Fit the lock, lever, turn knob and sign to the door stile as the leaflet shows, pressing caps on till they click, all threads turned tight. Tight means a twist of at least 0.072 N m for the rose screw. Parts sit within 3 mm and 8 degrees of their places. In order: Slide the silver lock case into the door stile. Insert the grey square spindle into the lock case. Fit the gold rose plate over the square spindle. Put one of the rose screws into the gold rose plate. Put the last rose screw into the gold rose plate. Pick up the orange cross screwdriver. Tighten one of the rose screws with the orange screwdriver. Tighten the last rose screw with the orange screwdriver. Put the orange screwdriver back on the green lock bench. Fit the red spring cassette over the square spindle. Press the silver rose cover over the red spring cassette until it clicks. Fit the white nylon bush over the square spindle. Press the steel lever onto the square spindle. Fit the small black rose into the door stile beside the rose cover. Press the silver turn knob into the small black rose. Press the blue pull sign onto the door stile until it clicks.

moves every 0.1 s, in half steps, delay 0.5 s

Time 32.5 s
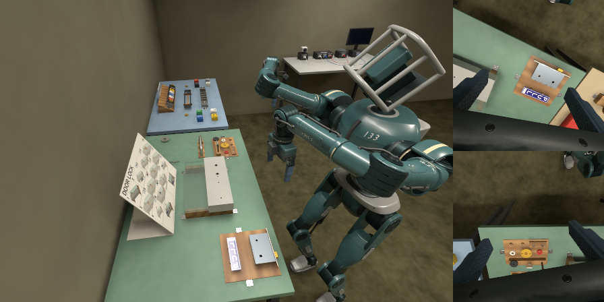C537 R559649567499600501534501406110e543596492 L546647415500600500534500406110e590597354

hold
B501499499
B503495497
B506489494
B509484492
B511479489
B513475486
B516472484
B518469483
B519466482
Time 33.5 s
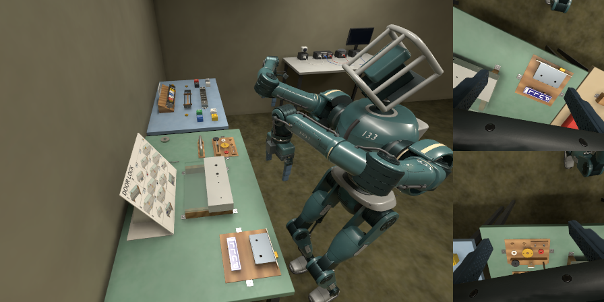C537 R559649569499600501533501406110e541596495 L544646418500600501533500406110e587597356

B519464481
B520463480
B520463480
B519464480
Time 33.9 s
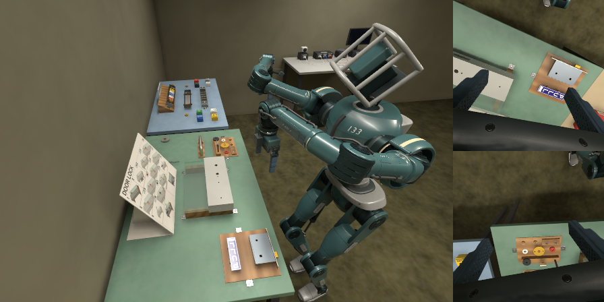C537 R555649581499600501529501404110e535596507 L534646430500600500529500404110e574597366

B519466481
B518468482
B516471484
B514474486
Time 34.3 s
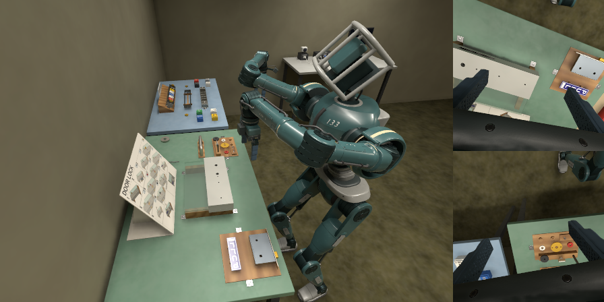C537 R549649598499600501523501403110e525596526 L520647449500600500523500403110e557597383

B512478488
B509483490
B507488493
B504493496
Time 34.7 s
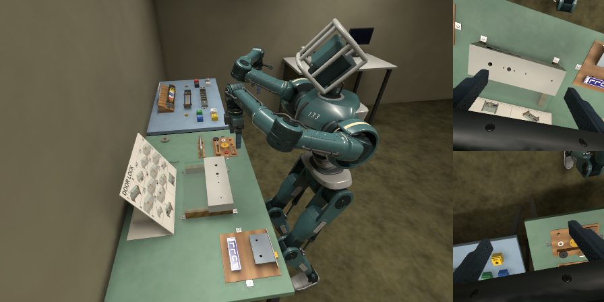C537 R545649615499600501518501402110e517596544 L507647468500600500518500402110e540597400

hold
hold
hold
E512499
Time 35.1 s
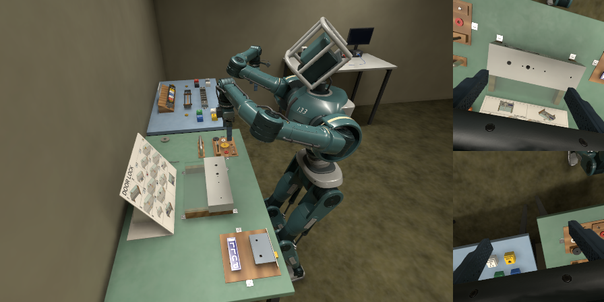C537 R544650626499600501514501401110e513596557 L500647481500600500514500401110e530597411

E538496
E568492
E586489
E583490
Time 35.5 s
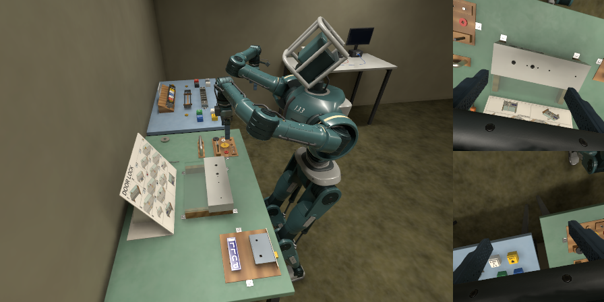C537 R543649628499600501513501401110e512596559 L498647483500600500513500401110e528597414

E559493
hold
hold
hold
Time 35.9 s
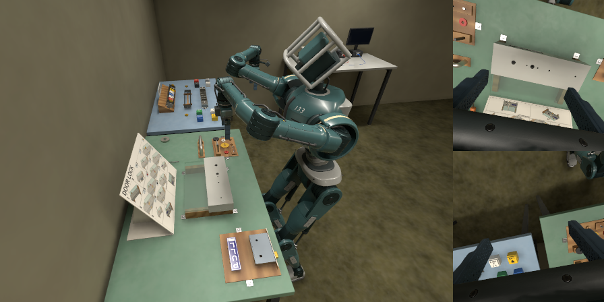C537 R543649628499600501513501401110e512596559 L498647483500600500513500401110e528597413

hold
hold
hold
L509510479
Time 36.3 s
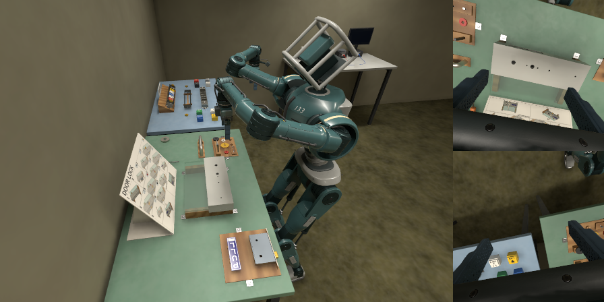C537 R543649628499600501513501401110e512596559 L498647483500600500513500401110e528597413

L520524456
L529536435
L535542420500500500460
L538546414500500500460
L538546414500500500460e543522417
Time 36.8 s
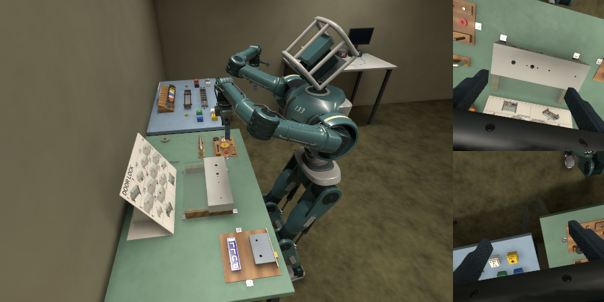C537 R543649628499600501513501401110e512596559 L499647483500600500513500401110e528597413

L538546414500500500460e551520418
L540546413498500500460
L540546415498500498460
L538546414500500498468
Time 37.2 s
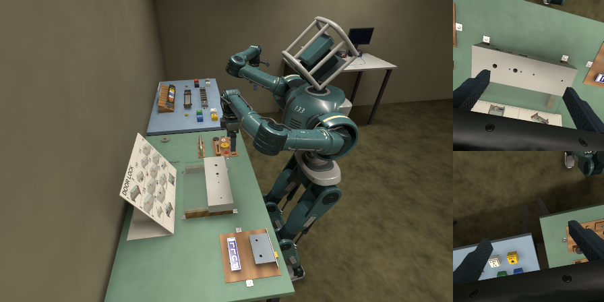C537 R543649628499600501513501401110e512596559 L505655467500600500513500401101e532601399

L538546414
L537546416
L537544416
L538544414e591526454
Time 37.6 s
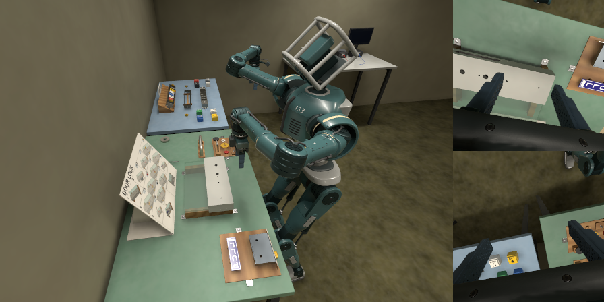C537 R543649628499600501513501401110e512596559 L514665448500600500513500401065e543607381

L538546414
L537546416
L539546417
L537544416
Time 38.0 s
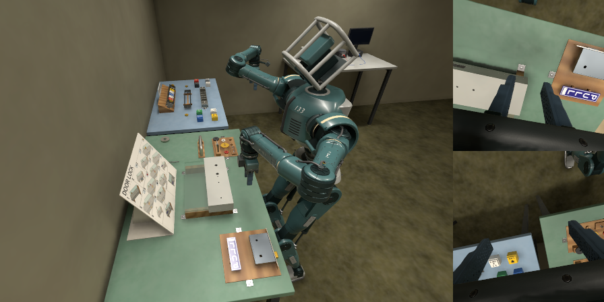C537 R543649628499600501513501401110e512596559 L522675430500600501513501401038e559615366

L538546414
L538546414
L538546414
L535546418
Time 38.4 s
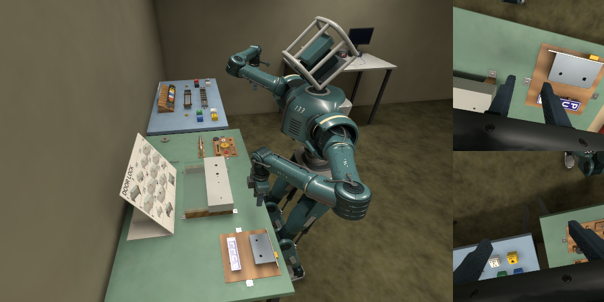C537 R543649628499600501513501401110e512596559 L531685411500600501513501401038e580621357

L532548430
L524546443e541508510
L515542466
L504534486
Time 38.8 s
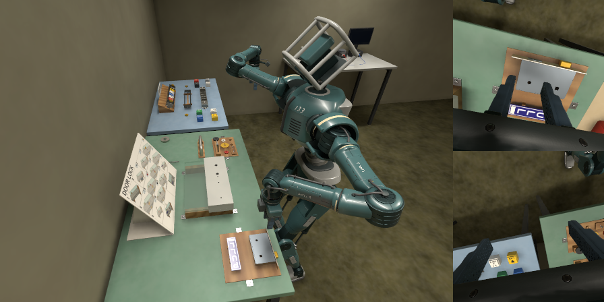C537 R543649628499600501513501401110e512596559 L539696392500600501513501401038e602627355

L500520498
hold
L500500502500500502500
hold
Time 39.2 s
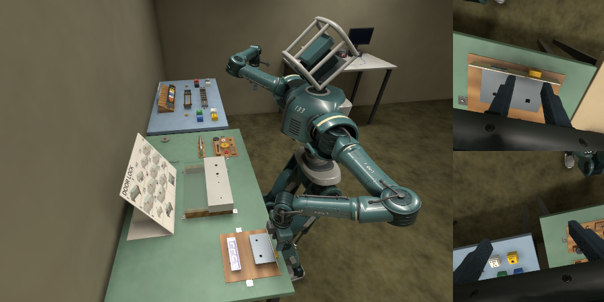C537 R543649628499600501513501401110e512596559 L546706377500600500513500401038e614628357

L500500500
hold
hold
L498500500
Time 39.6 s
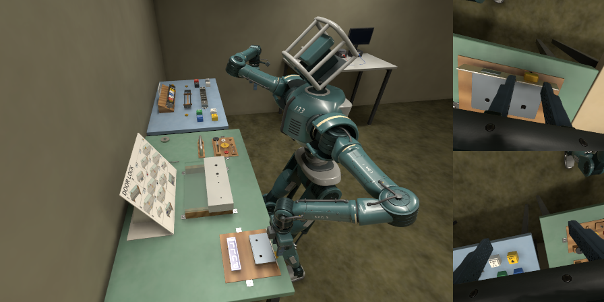C537 R543649628499600501513501401110e512596559 L546710376500600500513500401038e614628357

hold
hold
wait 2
R502500500500498500500
R504500501500496498500
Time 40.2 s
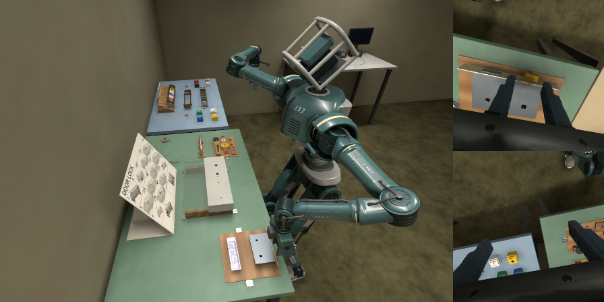C537 R543649628499600501513501401110e512596559 L546710376500600500513500401038e614628357

R508498499501494496500
R512498500499492494500e496512503
R514498500499490492500e494518503
R516498498499486490500e494518501
R520494499500484488500e492518499
R525492497498482486500e492520501
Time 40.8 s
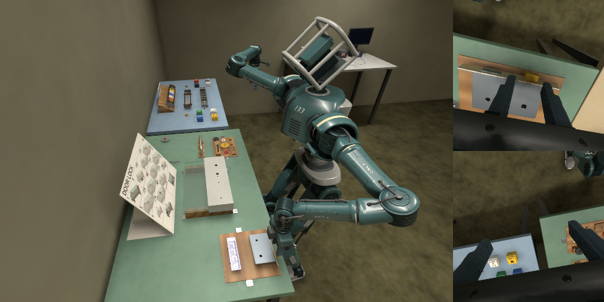C537 R544649628500600501515501401110e512596559 L546710376500600500513500401038e614628357

R527492498498480484500e494522503 L500500500
R529492498496476483500e494524503
R529488496494474481500e494526503
R531486494493474479500e492534503
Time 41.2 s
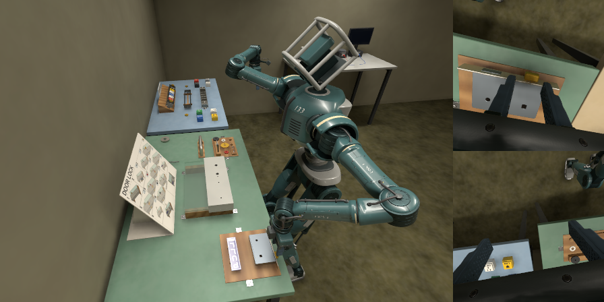C537 R547649628506600501523499403110e511599559 L546710376500600500513500401038e614629357

R533484492493472479500e492536503
R533482492489470476500e493536505
R534478490487470476500e493540505
R532474488485470476500e495542507
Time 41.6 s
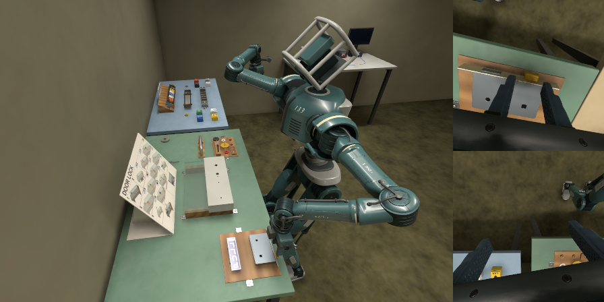C537 R552647628516599501535495406110e509604560 L546710376500600500513500401038e614628357

R532470486483470474500e495544505
R532468484480468471500e497544506
R529466482476468471500e499550508
R525462479474470470500e501550508
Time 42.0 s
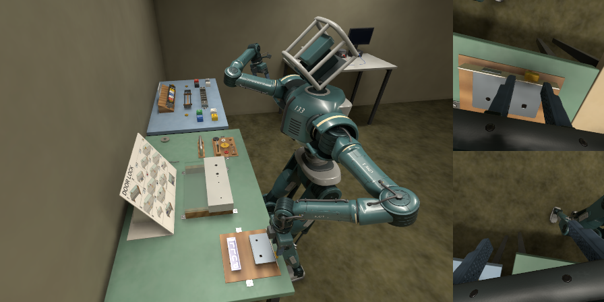C537 R560643626533594500554481418110e508611560 L546710376500600500513500401038e614628357

R521460477471470472500e503552508
R518458474468472471500e505554509
R514456470464474469500e507554509
R508456469462476471500e509554509
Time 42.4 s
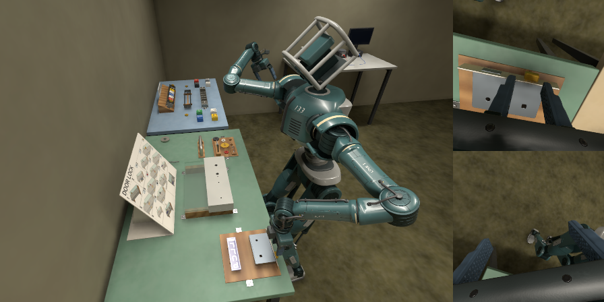C537 R567637623552586499566459437110e507621561 L546710376500600500513500401038e614628357

R505454466460478470500e513556512
R499456462457482472500e517560512
R491458458457484474500e519560511
R486460456455488474500e522558513
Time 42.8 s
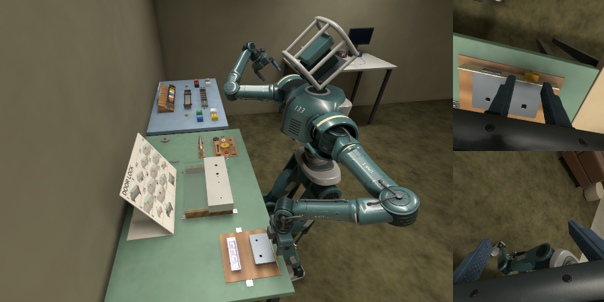C537 R571628618570571496565434464110e507632563 L546710376500600500513500401038e614628357

R480464453453492476500e525560511
R474468450451494477500e528558514
R469472447451498477500e531558512
R465478445452502479500e535556513
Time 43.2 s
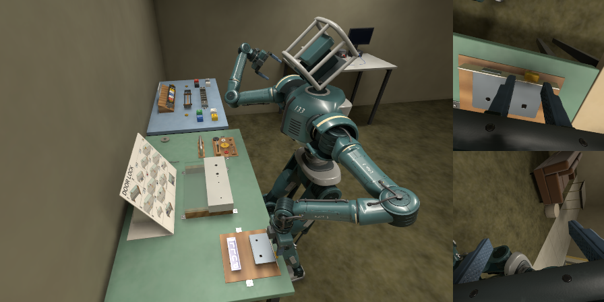C537 R573619611584554491554416493110e510645565 L546710376500600500513500401038e614628357

R461486444454504484500e538554515
R460494440453510486500e542552518
R456500434457516486500e544550518
R456508425463522489500e549546523
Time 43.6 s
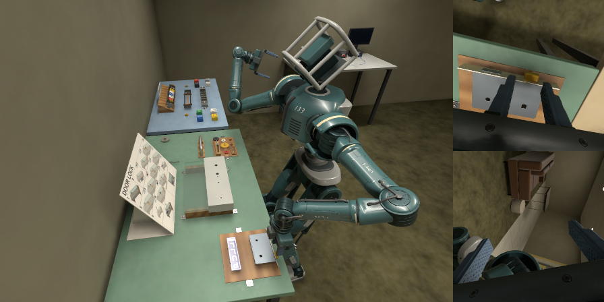C537 R568610599594530483534411532110e515657568 L546710376500600500513500401038e614628357

R458518410473532494500e556544534
R458532389492546499500e561534544
R459544382518556504500e557518554
R459552387539558507500e545500558
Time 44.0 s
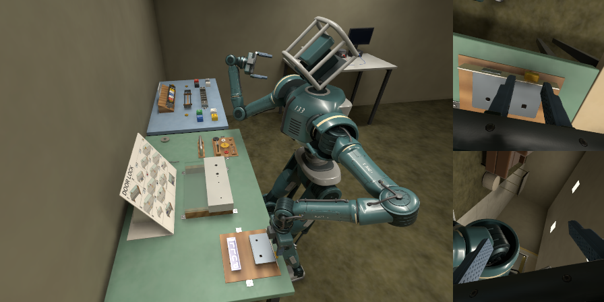C537 R559607587596508473523424560110e523669570 L546710376500600500513500401038e614628357

R457554399554558507500e530484559
R452554409561558508500e518468559
R445552414566558507500e506454557
R442546418558550506500e494446548
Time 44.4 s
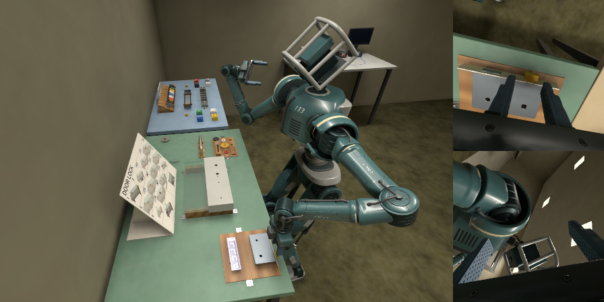C537 R550611567587496451535434567110e535679577 L546710376500600500513500401038e614628357

R450536423544534504500e483446536
R463528430530520500500e480450526
R472524438520514499500e481456518
R477526442518512500500e484458516
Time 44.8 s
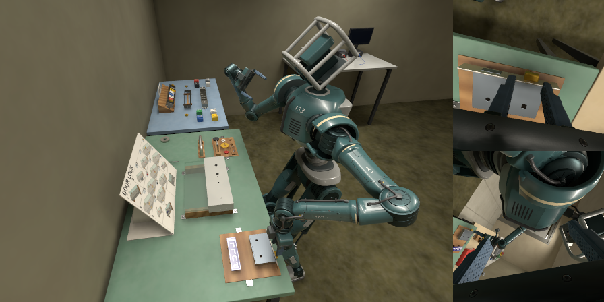C537 R540623544559525424558421520110e542676589 L546710376500600500513500401038e614628357

R479530449516510500500e486458514
R480532455514510500500e488460515
R481536461514512500500e492462515
R482540467516512502500e494462515
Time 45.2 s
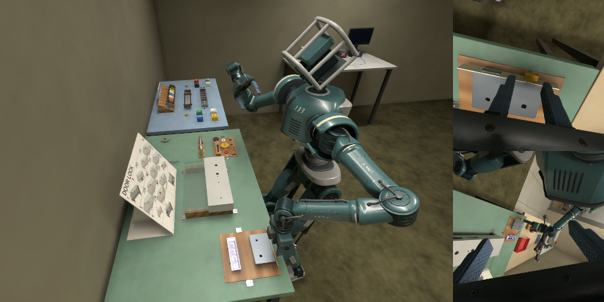C537 R530632528539553425559423476110e539665597 L546710376500600500513500401038e614628357

R481542473514512504500e496462514
R481544479512510504500e498466512
R482544483512510502500e500466514
R483544490512512504500e502468512
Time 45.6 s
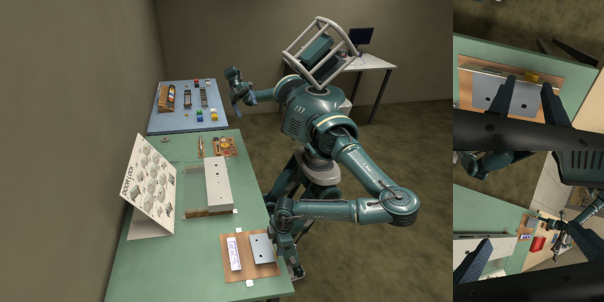C537 R525638518535561429557426464110e536657600 L546710376500600500513500401038e614628357

R484544496512512504500e504474513
R486544498512510504500e504474513
R486542502510508503500e505476511
R485540504508508503500e507478511
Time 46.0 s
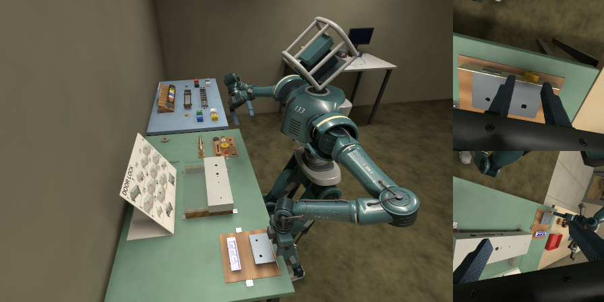C537 R521649511527570435554433450110e535649603 L546710376500600500513500401038e614628357

R487540506508508503500e507482509
R489536509507508505500e507484507
R488534511507508505500e509480511
R490532511506506503500e507482509
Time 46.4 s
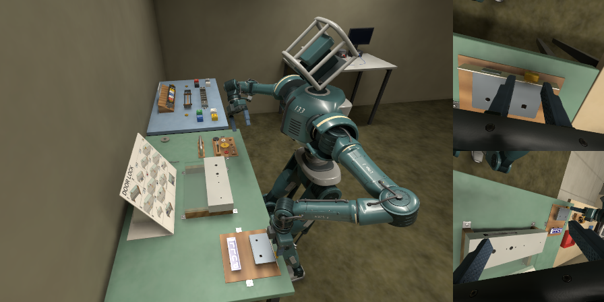C537 R518658509521576439551438441110e536643606 L546710376500600500513500401038e614628357

R492528511506506503500e507488507
R494526511506506503500e507488507
R494524511504506503500e507490505
R495522509504504501500e505494505
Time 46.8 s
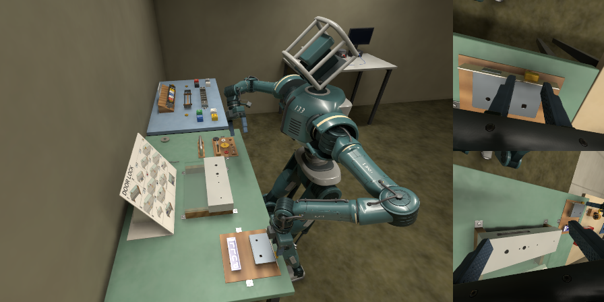C537 R514668511515581443549444433110e537639608 L546710376500600500513500401038e614628357

R495518509504504501500e505492507
R497516508e505490507
R497512506502502502500
R497508506502502502500
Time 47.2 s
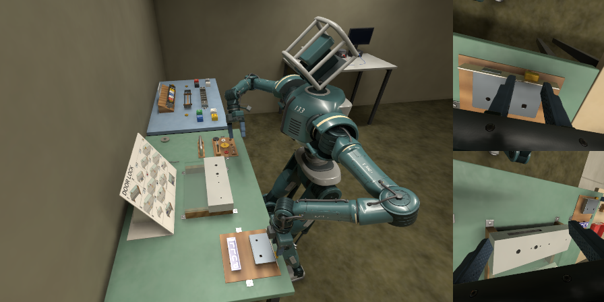C537 R513674513511583446547447429110e539636610 L546710376500600500513500401038e614628357

R499508504
R500504502
R500502502
hold
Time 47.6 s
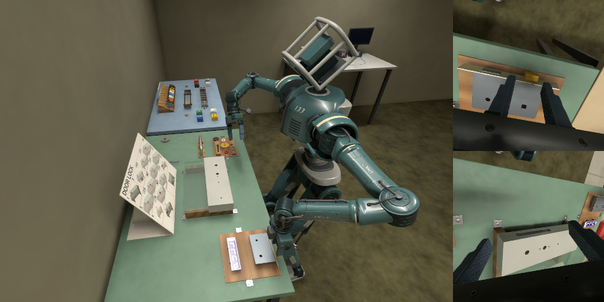C537 R511679515508585447545450426110e540634611 L546710376500600500513500401038e614629357

hold
hold
L504514497
L509528493
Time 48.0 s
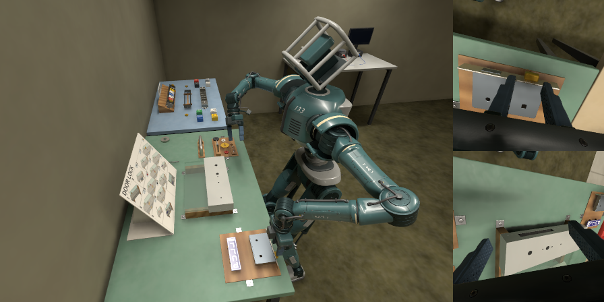C537 R511680516507585448545451425110e541634611 L546710376500600500513500401038e614628357

L507540493
L503544496
L498536498
L496524499
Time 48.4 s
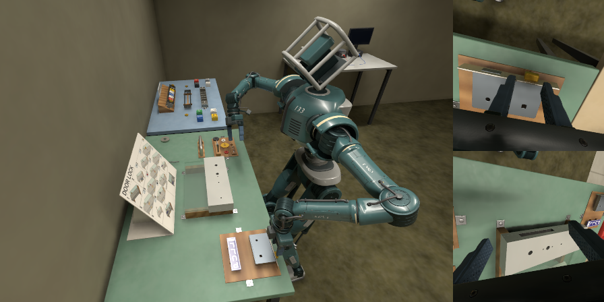C537 R511680516507585448545451425110e541634611 L546710376500600500513500401038e614628357

L496512499
hold
hold
L498500500500500500462
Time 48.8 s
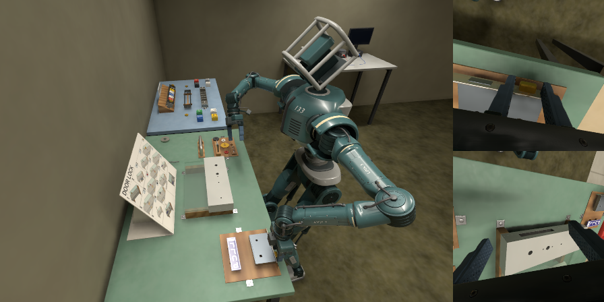C537 R511680516507585448545451425110e541634611 L547719375500600500513500401038e612628356

hold
hold
L500500500
hold
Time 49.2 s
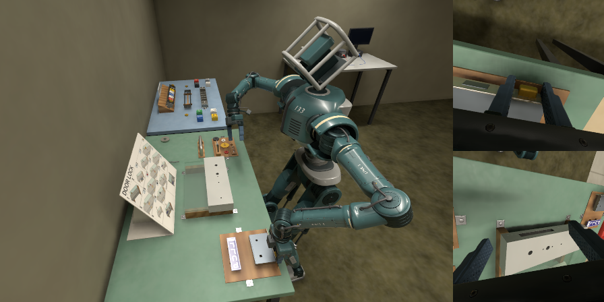C537 R511680516507585448545451425110e541634611 L546721375500600500513500401038e609628356

hold
L500474500
L499450508
L490446541
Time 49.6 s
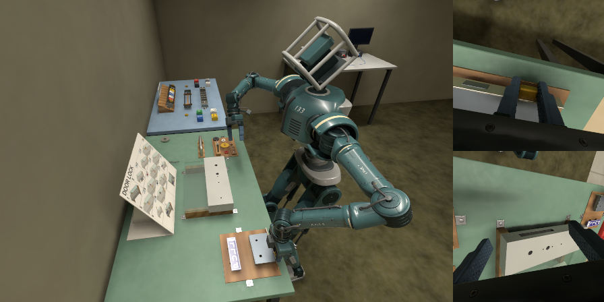C537 R511680516507585448545451425110e541634611 L546721375500600500513500401025e609628356

L484454577500500500500
L479470598
L478488604
L480496606
L480498606e392494506
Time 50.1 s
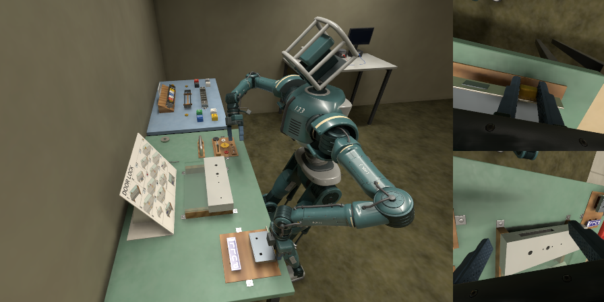C537 R511680516507585448545451425110e541634611 L546716376500600500513500401025e611628356

L478498606e387496517
L476496604e383502529
L482498605e386506539
L480498604
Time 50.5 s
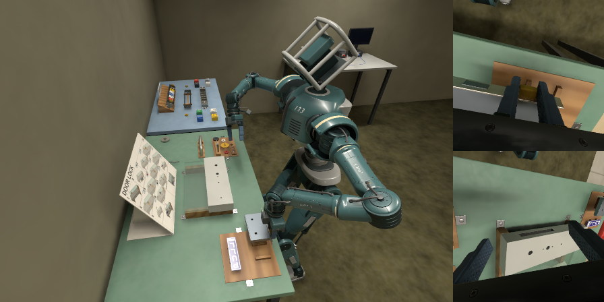C537 R511680516507585448545451425110e541634611 L542710395501600499513499401024e600628355

L478498606
L478498606
L478496604e404512582
L478496606502500502500
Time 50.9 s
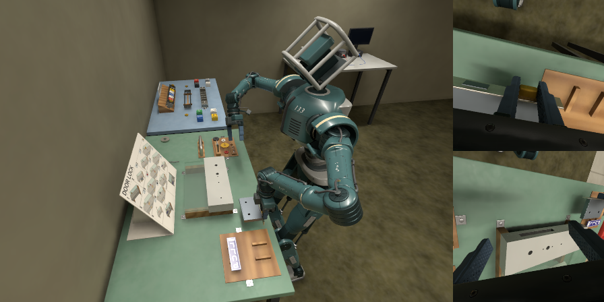C537 R511680516507585448545451425110e541634611 L537710418501600499513499401024e574628359

L478496606
L478498604
L479498594
L483498580
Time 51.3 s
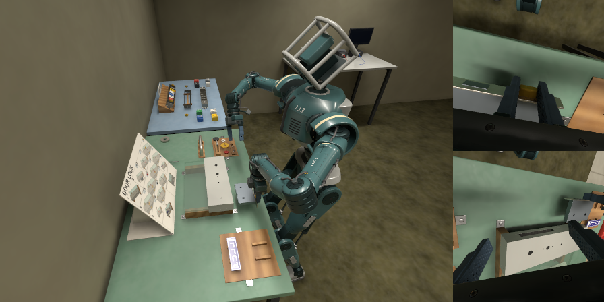C537 R511680516507585448545451425110e541633611 L533710439501600499513499401024e550631372

L488502559e476506555
L493504537e485500536
L494502517
hold
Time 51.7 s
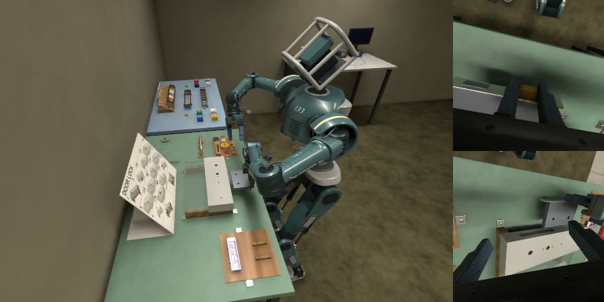C537 R511680516507585448545451425110e541634611 L528710465501600499513499401024e532635392

hold
hold
hold
L498498502502500502500
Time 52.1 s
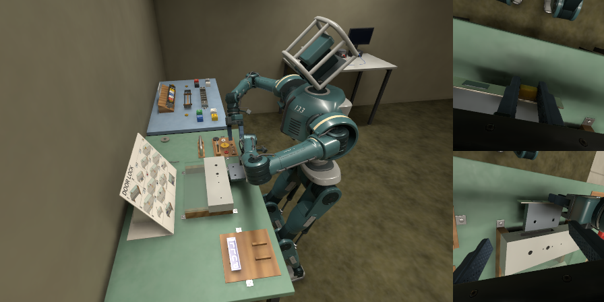C537 R511680516507585448545451425110e541634611 L526711479501600500513499401024e526637405

L494498503501500504500
L492498503
L490498503
L490498501502500502500
L490498501
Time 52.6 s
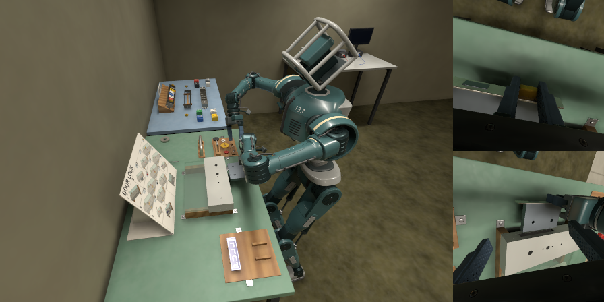C537 R511680516507585448545451425110e541634611 L525711479501600500513500401024e526637406

L488498498
L488496498
L488496500
L488498500
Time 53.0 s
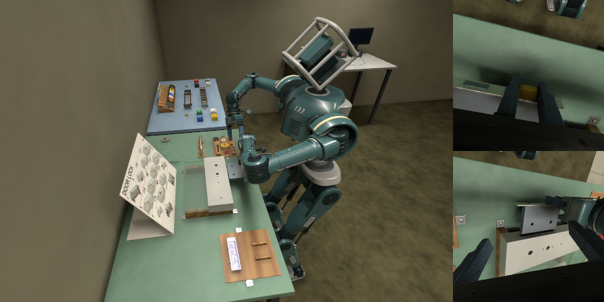C537 R511680516507585448545451425110e541634611 L524711480500600500513500401024e526637406

L488498498
L488498498
L488496500
L490496501
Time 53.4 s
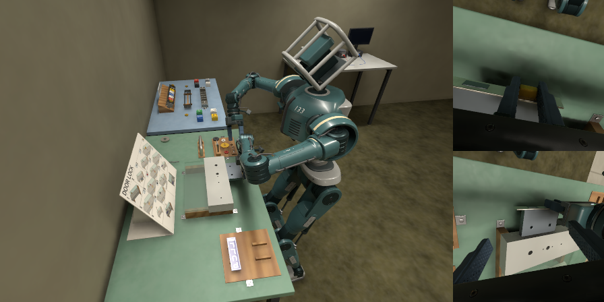C537 R511680516507585448545451425110e541634611 L521711479499600500513501401024e526637406

L488498498
L488498498
L488498498
L490496501
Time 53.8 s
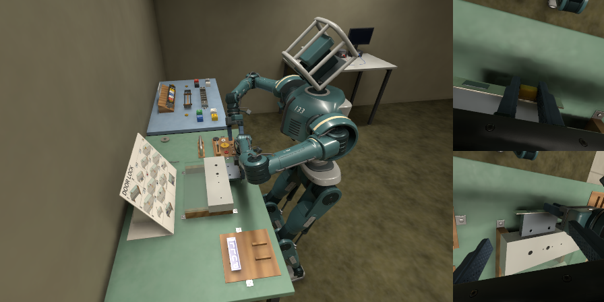C537 R511680516507585448545451425110e541634611 L518711479499600500513501401024e526637406

L490496501
L488498498
L488498498
L488498498
